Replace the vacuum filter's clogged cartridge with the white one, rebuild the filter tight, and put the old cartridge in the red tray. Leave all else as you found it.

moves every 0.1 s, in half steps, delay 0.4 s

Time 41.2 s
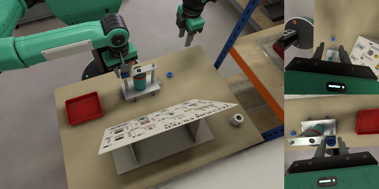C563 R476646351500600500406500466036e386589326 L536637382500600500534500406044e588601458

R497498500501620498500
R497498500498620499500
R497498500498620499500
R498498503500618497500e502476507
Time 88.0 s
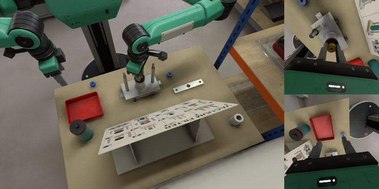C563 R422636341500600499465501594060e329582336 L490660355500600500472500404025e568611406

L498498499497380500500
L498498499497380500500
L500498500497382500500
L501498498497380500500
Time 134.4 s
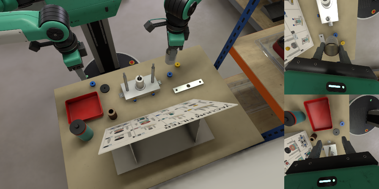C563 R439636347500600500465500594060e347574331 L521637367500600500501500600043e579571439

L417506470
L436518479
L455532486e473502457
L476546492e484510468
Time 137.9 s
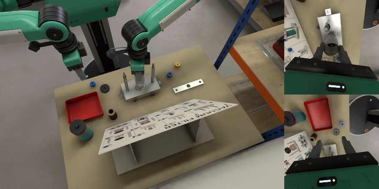C563 R438636347500600500465500594060e347573331 L490658356500600500501500600043e562572407

L500520503
L500512503500500500515
L499504502
hold
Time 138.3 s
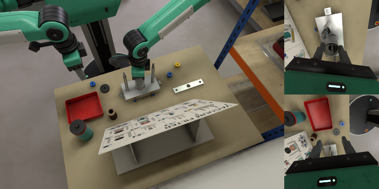C563 R438636347500600500465500594060e347574331 L490667355500600500501500600043e561576404

L499498502
L499496502
L500480503
R500500503 L500460503
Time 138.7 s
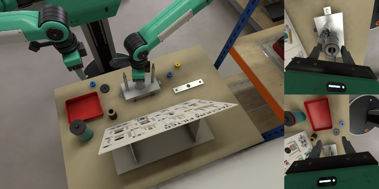C563 R439636347500600500465500594060e347573331 L490669355500600500501500600058e561577404

R502514507 L502438504
R507530510 L507420508500500500482
R514548515 L515410516500498500500
R517560520e530524487 L525408524e515460549
R520570523e535526487 L532422527500496500500e519466552
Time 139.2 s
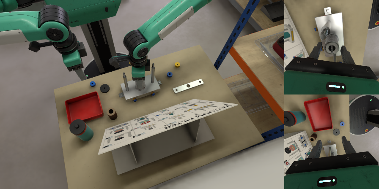C563 R439636347500600500465500594060e347574331 L490665355500600500501500600058e562575405

R520576523e536534485 L537440531500496500500
R520580523e541538486 L551462539500494500500
R520578523 L565484550502492501500
R517568520 L573500556503492500500
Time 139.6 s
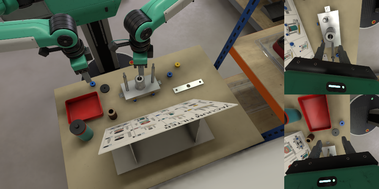C563 R441646350500600500465500594060e351577329 L493647358500600499500501600040e565567413

R512556517 L573512556501492498500
R507540510 L565534550501492498500
R504526505 L559556545500494500500e530540563
R500512503 L556570542500494500500
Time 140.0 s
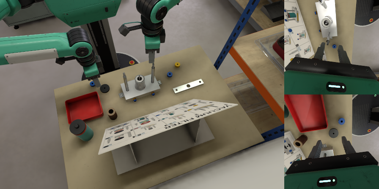C563 R446663355500600500465500594060e360585326 L504639365500600499495501600040e572566428

R499504502 L554570541500494497500
L554574541501494498500
R497498500 L551572539500494500500
L543564533500494500500
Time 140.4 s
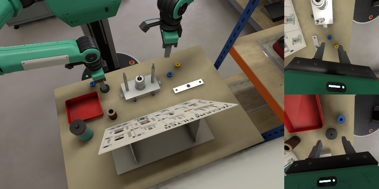C563 R448672357500600500465500594060e365591325 L519646376500600500490500600040e581574444

L532552527e509542534
L521538519500498497500e506534522
L512526511
L504512505
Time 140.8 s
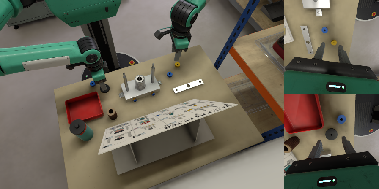C563 R448673357500600500465500594060e365591325 L532662384500600500485500599040e586585457

hold
hold
L497498500
hold
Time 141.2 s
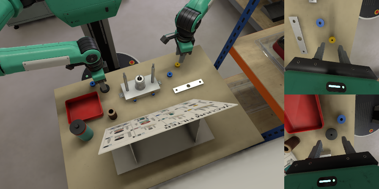C563 R448673357500600500465500594060e364591325 L537671388500600500484500599040e587592463

hold
hold
R496500499 L497498500
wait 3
R499512502 L496512502
R498526503 L494530501
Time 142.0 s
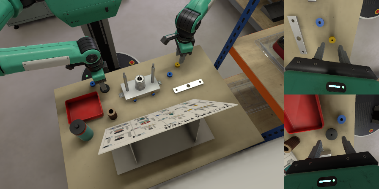C563 R448673357500600500465500594060e364591325 L537672388500600500484500599040e587592463

R498538503 L494544501
R499544502500498500500 L496548502
R499540502 L496542502
R497530500 L499532502e502522491
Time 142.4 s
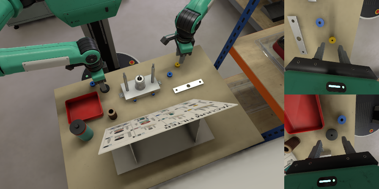C563 R448674357500600500465500594060e364592325 L537673388500600500484500599040e587592462

R497518500 L499522502e502518497
R497512500 L499512502e501512496
L497504500
hold
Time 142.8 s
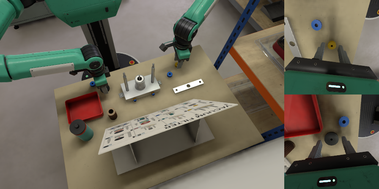C563 R448683357500600500464500593060e366597324 L536683388500600500484500599040e587595459

hold
hold
R499498502500500500460
R499498502500500500460
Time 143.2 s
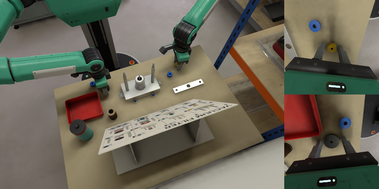C563 R448686357500600500464500593060e366599324 L537686388500600500484500599040e588598459

R499498502500500500460
R497500500500500500490
R497488500500500500490
R498470503498500499490
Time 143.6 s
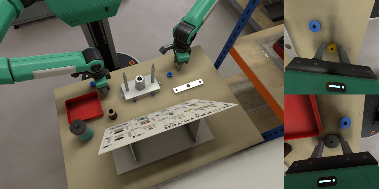C563 R448686357500600500464500593045e366599324 L536686388500600500484500599040e588598459

R500448503
R502428501e496454505
R509412502e498446506
R519404502e507448508
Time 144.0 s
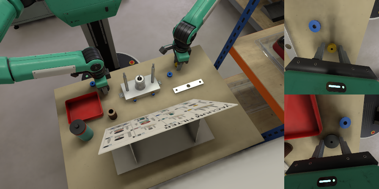C563 R448684357500600500464500593045e366599324 L536686388500600500484500599040e588598459

R529402502e512450507
R537404501e526450509
R544408501e533454510
R547408501e536456512
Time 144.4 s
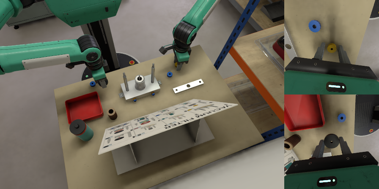C563 R450669357500600499464501593045e365590325 L536686388500600500484500599040e588598459

R550420500e539462512
R556436499e549472512
R570454500e566482512 L497498500500498500460
R587472501e582492514
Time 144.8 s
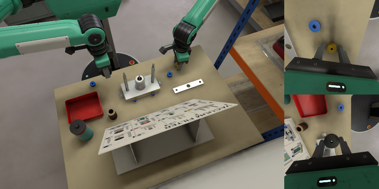C563 R459648357500600500464500593045e370579327 L537686388500600500484500599040e588598459

R590486500e585500517
R583496500e578506516
R560504500
R532510501
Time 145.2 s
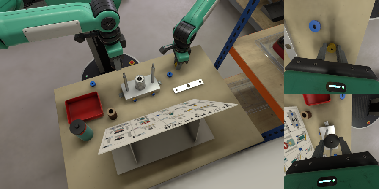C563 R473636356499600500464500593045e381572330 L536686388500600500483500599026e588598459

R510516500
R503516500
R502512501
hold
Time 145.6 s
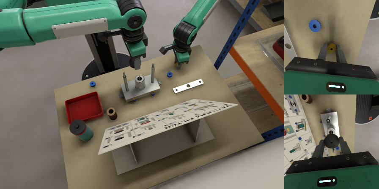C563 R489636356499600500464500593045e398572333 L537686388500600500483500599026e588598459

R499500502
hold
hold
R499508502501502498500
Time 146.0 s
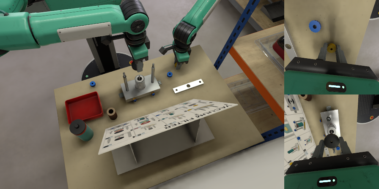C563 R490639356500600500464500593045e400574333 L536686388500600500483500599026e588598459

R500520503
R502530501
R502536501
R499538502
R498540503
